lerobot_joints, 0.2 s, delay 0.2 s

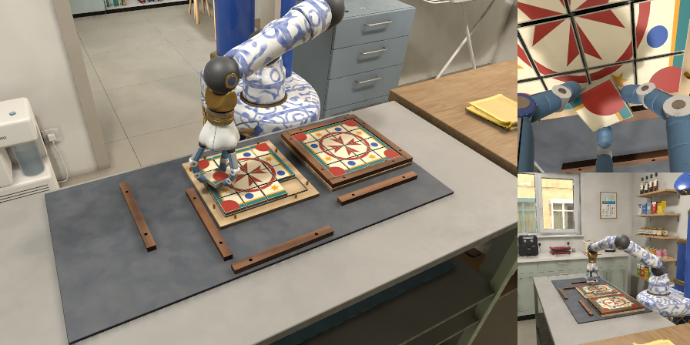R joints -8 55 -75 97 54 70 -38, 435 -319 68, 0 -8 -100, 76 -65 5, 51, tips 0 -35 147, 24 14 146, -32 20 147. Torso joints 520. Base. Camera 1179 -601 680, -70 37 -61, 46 89 1
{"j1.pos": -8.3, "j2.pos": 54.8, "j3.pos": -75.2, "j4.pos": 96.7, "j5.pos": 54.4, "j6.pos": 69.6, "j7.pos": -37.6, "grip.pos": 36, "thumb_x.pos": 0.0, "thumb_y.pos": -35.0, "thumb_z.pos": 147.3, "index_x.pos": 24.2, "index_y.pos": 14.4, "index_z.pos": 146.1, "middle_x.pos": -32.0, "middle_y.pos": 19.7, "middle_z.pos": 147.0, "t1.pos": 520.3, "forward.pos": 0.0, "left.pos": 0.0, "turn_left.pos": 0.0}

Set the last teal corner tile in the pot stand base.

{"j1.pos": -28.4, "j2.pos": 57.7, "j3.pos": -81.0, "j4.pos": 101.9, "j5.pos": 55.9, "j6.pos": 68.8, "j7.pos": -12.8, "grip.pos": 25, "thumb_x.pos": 0.0, "thumb_y.pos": -27.9, "thumb_z.pos": 145.8, "index_x.pos": 21.9, "index_y.pos": 13.2, "index_z.pos": 145.2, "middle_x.pos": -26.0, "middle_y.pos": 12.7, "middle_z.pos": 145.0, "t1.pos": 520.3, "forward.pos": -0.1, "left.pos": 0.1, "turn_left.pos": 0.0}
